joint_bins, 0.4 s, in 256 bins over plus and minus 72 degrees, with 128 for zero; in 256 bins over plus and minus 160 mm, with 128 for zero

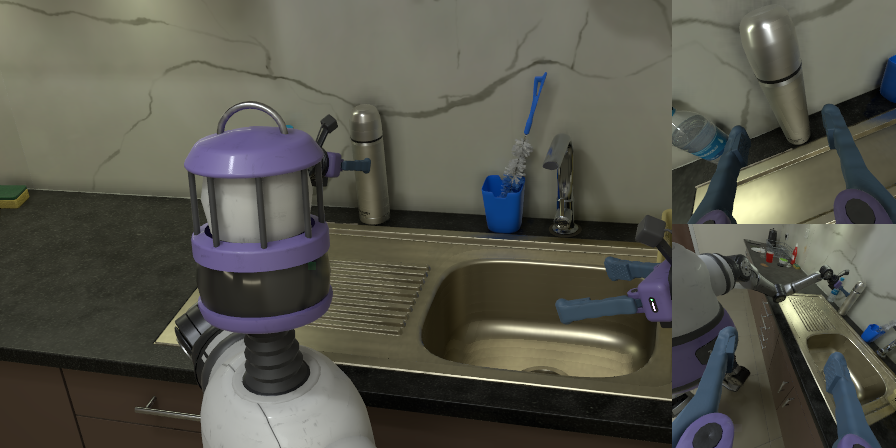R joints 73 26 -27 92 -54 93 -32, 423 -85 1223, -35 87 -35, 93 37 -2, 100. L joints 22 53 31 81 -148 62 2, 511 788 1037, 75 51 -42, 56 -83 0, 84. Torso joints 178. Camera -244 -883 1900, 35 81 -48, 89 -45 -11

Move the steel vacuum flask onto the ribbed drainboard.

128 128 128 128 128 128 128 255 140 129 116 111 128 118 125 214 128
